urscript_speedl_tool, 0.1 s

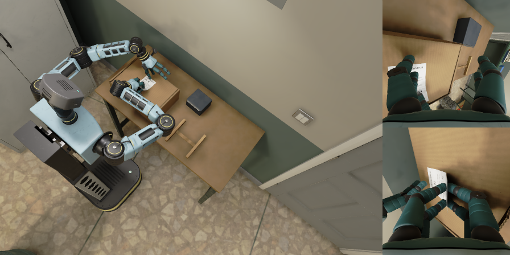R -164 1339 802, 41 74 53, -47 67 -57, 0, tips 18 -5 130, 19 7 129, -19 7 129, -19 -5 130. L -58 1295 855, 55 79 -28, 70 -61 -36, 112, tips 18 66 131, 19 -66 131, -19 -66 131, -19 66 131. Base. Camera 1486, 9 92 38, 99 -10 0

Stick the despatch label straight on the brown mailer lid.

speedl(in_tool([-0.002, 0.005, 0.000, 0.00, 0.00, 0.00]), a=5) # right
rq_move(255) # right
set_thumb([0.000, 0.000, 0.000]) # right
set_index([0.000, 0.000, 0.000]) # right
set_middle([0.000, 0.000, 0.000]) # right
set_ring([0.000, 0.000, 0.000]) # right
speedl(in_tool([-0.069, -0.037, 0.029, 0.05, -0.06, -0.02]), a=5) # left
rq_move(0) # left
set_thumb([0.000, 0.000, 0.000]) # left
set_index([0.000, 0.000, 0.000]) # left
set_middle([0.000, 0.000, 0.000]) # left
set_ring([0.000, 0.000, 0.000]) # left
set_base([0.000, 0.000, 0.00])
